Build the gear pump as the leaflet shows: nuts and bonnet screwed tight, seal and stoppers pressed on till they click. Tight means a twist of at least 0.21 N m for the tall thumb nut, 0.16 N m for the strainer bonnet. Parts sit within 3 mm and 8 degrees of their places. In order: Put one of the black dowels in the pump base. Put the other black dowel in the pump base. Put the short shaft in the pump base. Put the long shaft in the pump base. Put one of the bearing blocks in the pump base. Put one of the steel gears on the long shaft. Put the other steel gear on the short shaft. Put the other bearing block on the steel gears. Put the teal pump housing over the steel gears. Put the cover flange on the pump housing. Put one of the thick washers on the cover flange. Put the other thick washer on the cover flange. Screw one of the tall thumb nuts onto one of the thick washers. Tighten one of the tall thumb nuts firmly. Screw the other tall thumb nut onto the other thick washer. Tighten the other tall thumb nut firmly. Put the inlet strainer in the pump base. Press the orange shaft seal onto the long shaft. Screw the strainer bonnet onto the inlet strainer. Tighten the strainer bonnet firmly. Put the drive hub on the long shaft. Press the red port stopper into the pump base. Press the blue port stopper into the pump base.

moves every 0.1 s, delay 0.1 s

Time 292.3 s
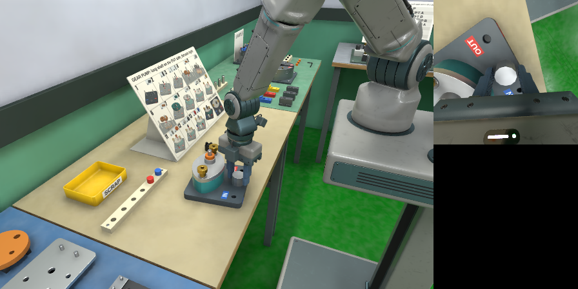C531 R515630415500600500576500436041e546494386

R500487500
R500478500
R500470500
R497467508500499500500
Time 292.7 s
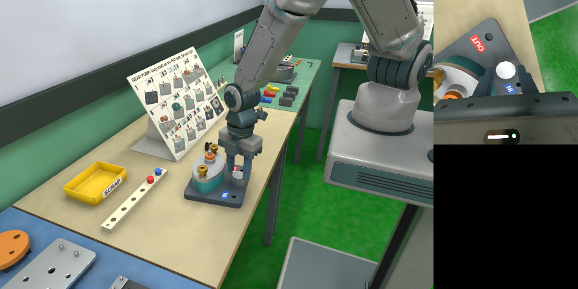C531 R514620415500600500577500436041e552489385

R491468521500497500500e511485507
R484475537500495500506
R478484548500493500500
R476495555500492500500
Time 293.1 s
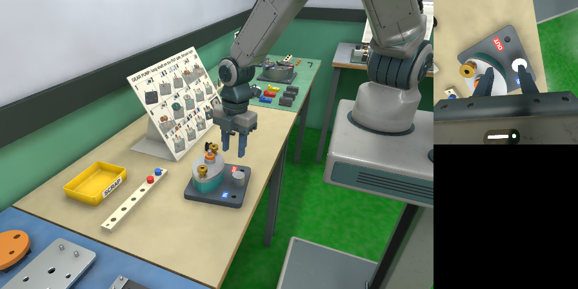C531 R507610431499600499582500442041e552484392

R475503557500491499500
R475510556500491500500
R476515555501491500500
R479518551501492500500
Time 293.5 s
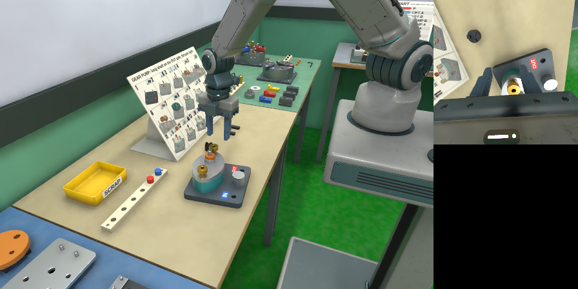C531 R498614452500600500588500452047e539491407

R481520544500494501500e474525529
R486520532500497501500e480523522
R493518517
R497513506
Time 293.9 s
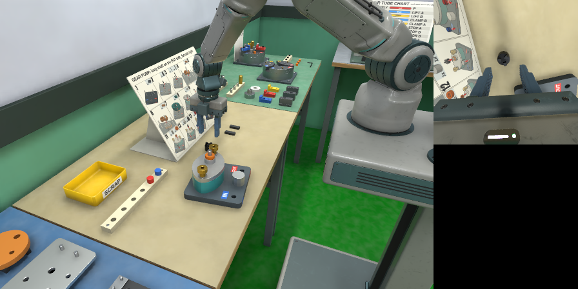C531 R493622466500600500590500457047e530501417

R499506501500499501500
hold
R500499500500500500500
hold
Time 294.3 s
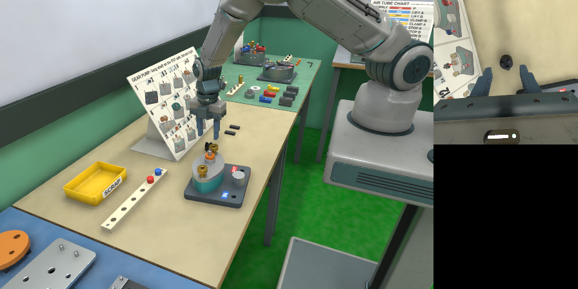C531 R492624466500600500591500458047e529502417

R500500500
R501504500
R501509500500499500500
R501516500500498500500
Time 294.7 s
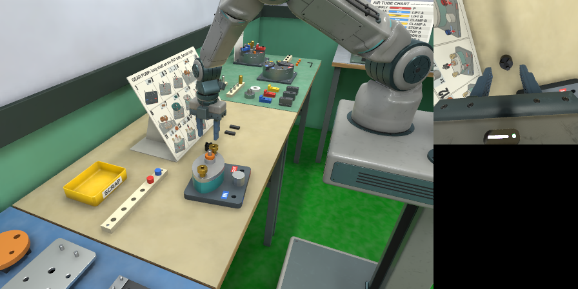C531 R492626466500600500591500458047e528503418

R501522500500498500500
R501522499500498500500
R500516500
R500509500
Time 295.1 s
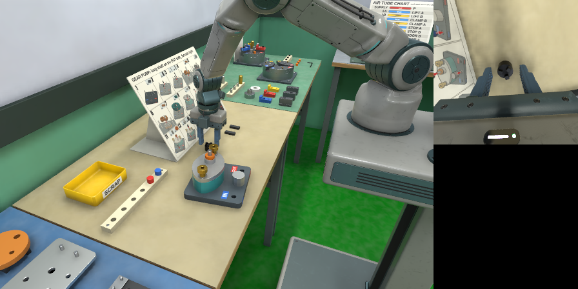C531 R493634466500600500592500460047e526507420

hold
R500501500
hold
R500500500500500500486
R500500500
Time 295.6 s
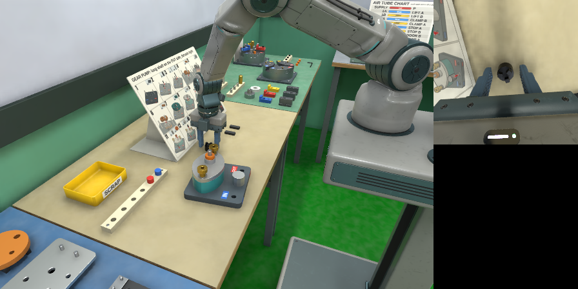C531 R493635466500600500592500460047e525508420

hold
hold
R500500500500500500485
hold
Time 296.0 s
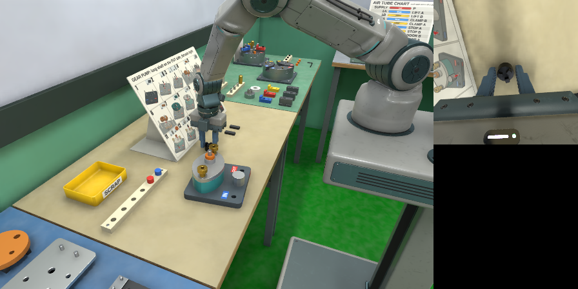C531 R493635466500600500592500460027e525508420

hold
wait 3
R500491500
R500480499
R500468495500498500500
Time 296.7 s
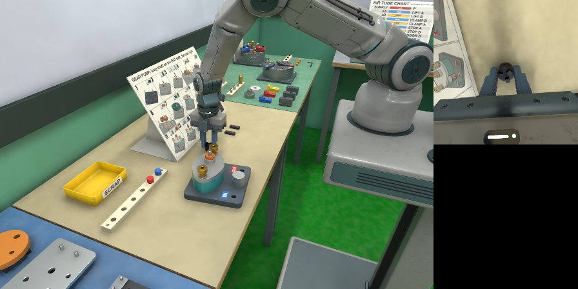C531 R492631466500600500592500460027e527506420

R500462488500493500500
R500461472500482500500
R500464457500470500500e526470473
R501471448500462499500e527473473
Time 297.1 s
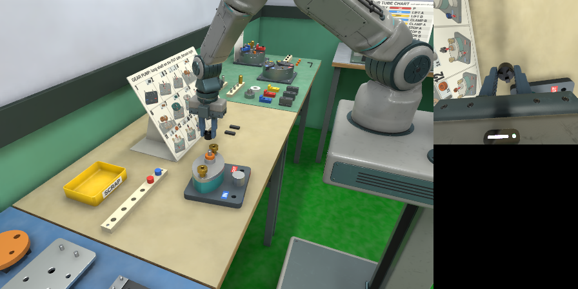C531 R492617458499600500597501478027e536493412

R501476447500459499500e526476479
R500479450500461499500
R501482454500466500500
R501489464500477500500
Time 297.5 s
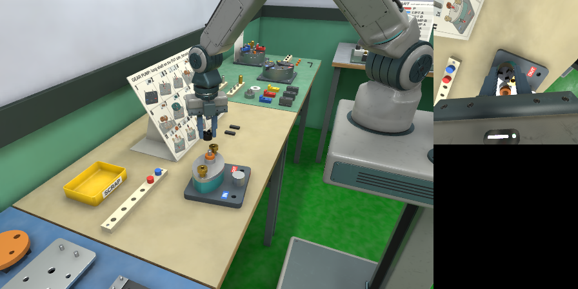C531 R492607436500600500594500534027e546484404

R500496477500486500500
R499499490
R500500497499498500500
hold
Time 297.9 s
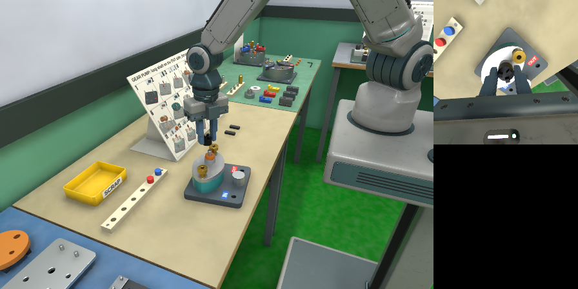C531 R492605428500600500586500550027e548483402

R500500500
hold
hold
hold
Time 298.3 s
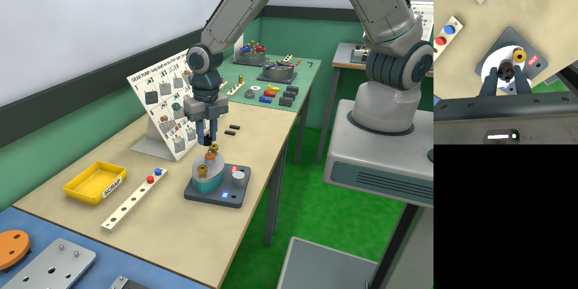C531 R493606427500600500586500550027e548483402

R500500500
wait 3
R501500499
R501501498
R502502496
R502502496
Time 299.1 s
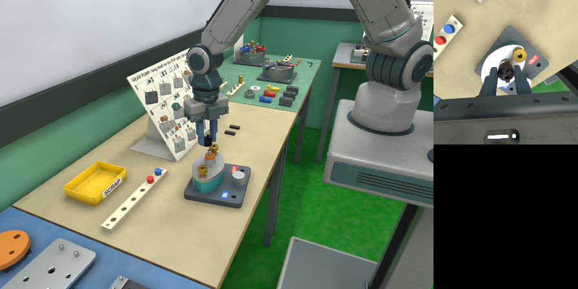C531 R493606426500600500586500550027e548483402

R502502496
R502502496
R503502496
R503502496
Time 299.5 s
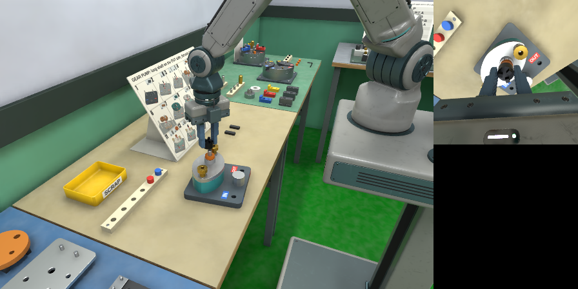C531 R494607425500600500586500550027e548483401

R502503497
R501504498
R501504499
R501504500
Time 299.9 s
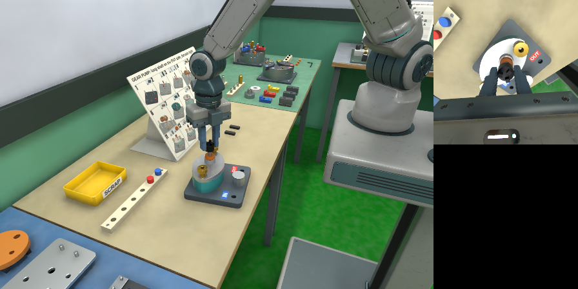C531 R494609424500600500586500550027e548484401

R500505500
R500506499
R500505499
R500505499500500500500
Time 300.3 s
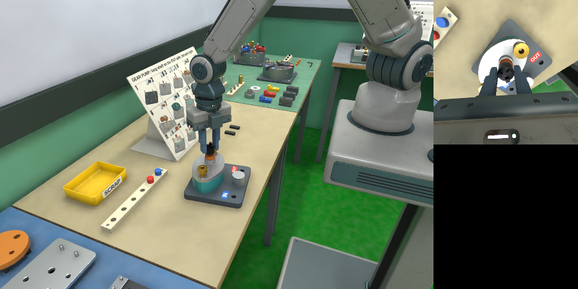C531 R494611424500600500586500550027e547485401

R500504500
hold
hold
R500500500
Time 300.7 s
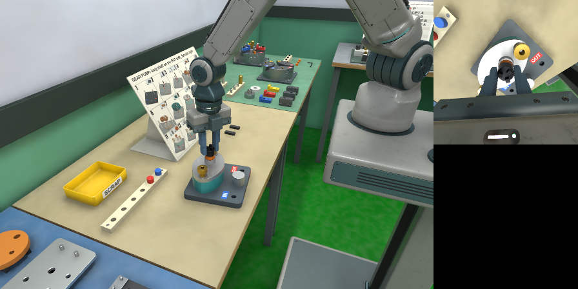C531 R494612424500600500586500550027e546486401

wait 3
R500500500500500500515
R500500500500500500508
hold
hold
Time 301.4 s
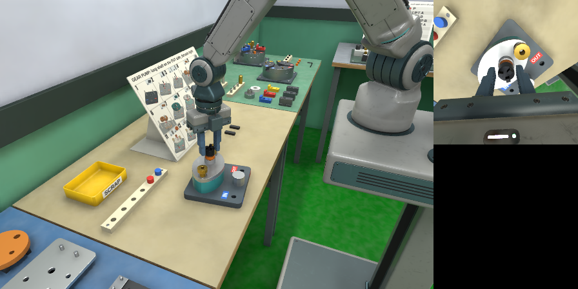C531 R494612424500600500586500550035e546486400

R500496500
R500488500
R496481499
R485479497
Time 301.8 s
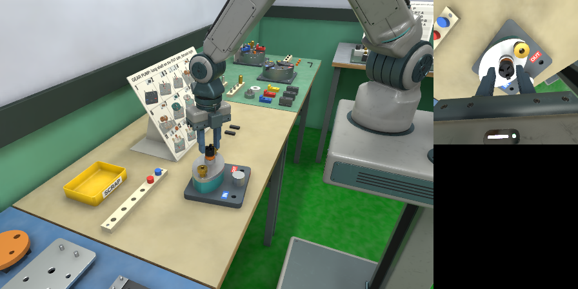C531 R493606423500600500586500550035e548484400

R469486495500500500503
R453504492
R443519490
R439526490500500500496
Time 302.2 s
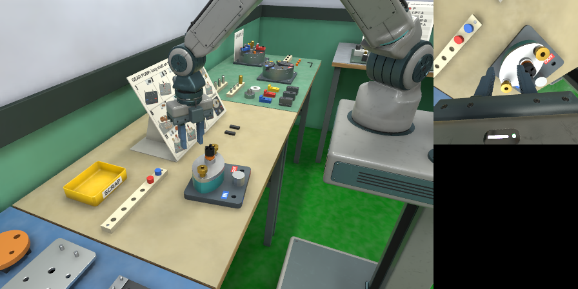C531 R476607421500600500587500550038e541493399

R441526491
R447527492
R458526493
R475523496
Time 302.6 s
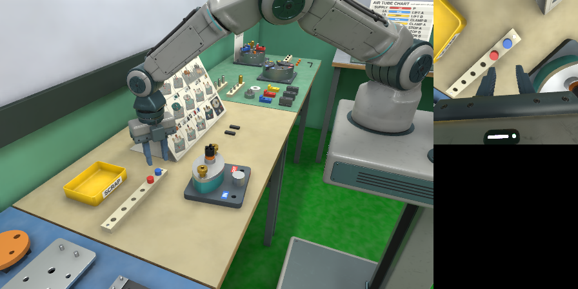C531 R454618417501600500587499550034e527513400

R489517498
R497509500
hold
hold
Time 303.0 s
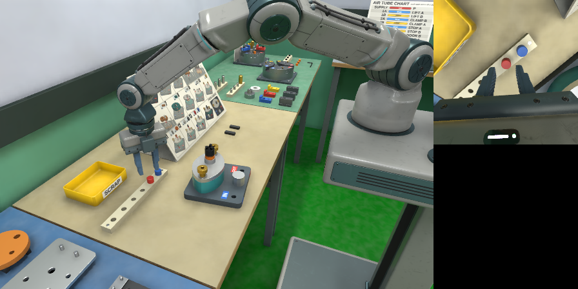C531 R452623417500600500587500550034e525518401

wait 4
R500499501
hold
hold
hold
R500505500e499505497
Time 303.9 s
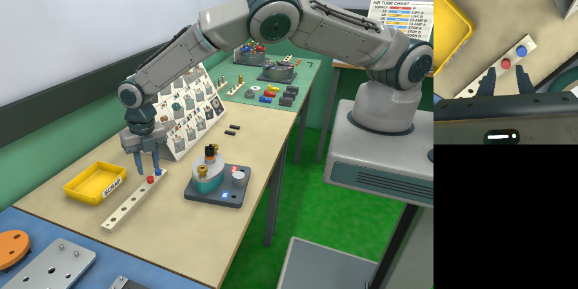C531 R452623417500600500587500550034e525518401

R501510500
R501516500
R500517501
R500515501
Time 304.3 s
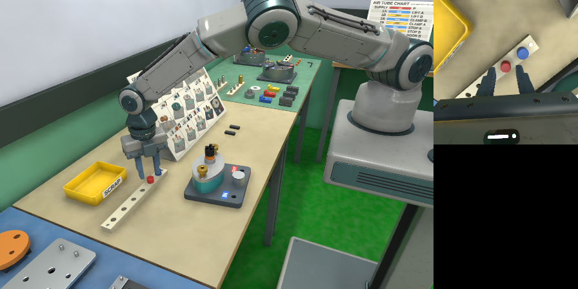C531 R452628417500600500587500550034e524522401

R501510500
hold
R500501500
R500500500500500500492
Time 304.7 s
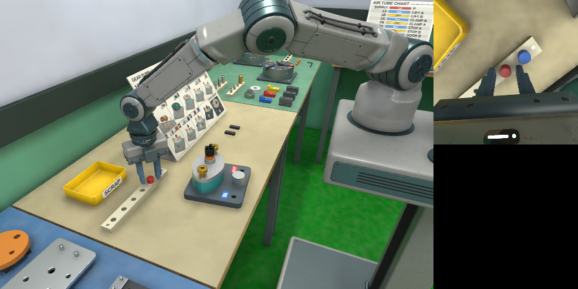C531 R452631417500600500587500550034e523523401

R500501500
R500500500500500500484
hold
R500500500
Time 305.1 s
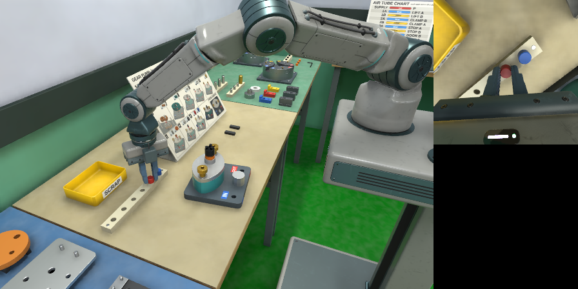C531 R452631417500600500587500550018e523523401

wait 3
R500490500
R503478500
R514466499
R529462498
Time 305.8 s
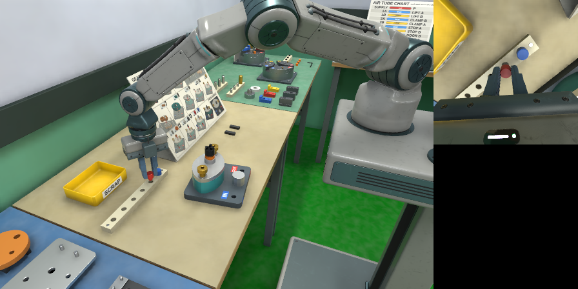C531 R455621417500600500587500550018e526516400

R545461497
R556464496e538446488
R563469496e542448490
R565475498e542453495
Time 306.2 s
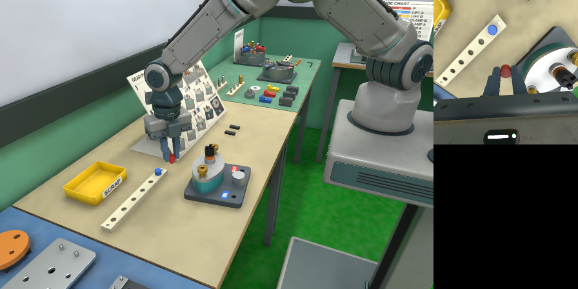C531 R479607415499600500587501550018e541494396

R567488502e538460500
R567501507e530469505
R563517514e516480512
R557529521e501491519
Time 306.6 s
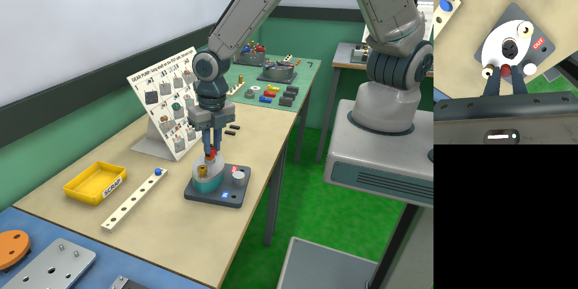C531 R503608417499600500586501550018e554480398

R545536527e486501526
R533535529e478508532
R520529522e478510529
R510521513e483510521
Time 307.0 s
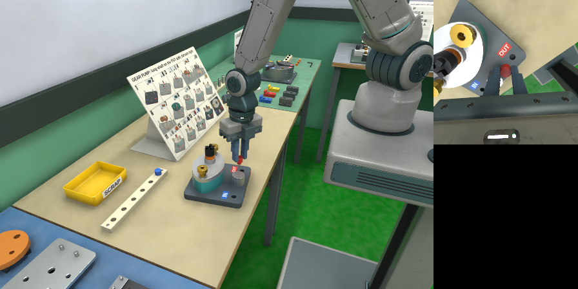C531 R518623429500600500587500550018e546482410

R504512505
hold
R500500500
hold
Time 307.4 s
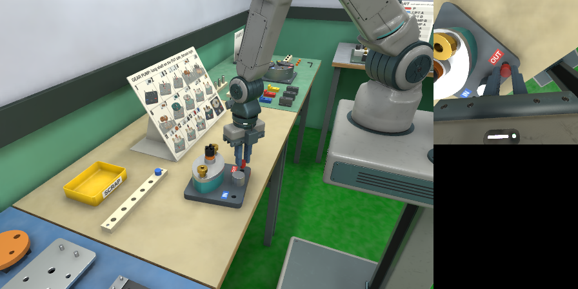C531 R518625429500600500587500550018e544484413

hold
R500502501
R500504501
R499505501
R499504500
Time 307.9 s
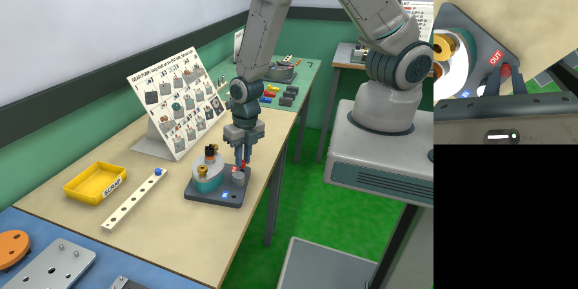C531 R518626430500600500587500550018e543485414

R500504500
R500505500
R500505500
R500505500
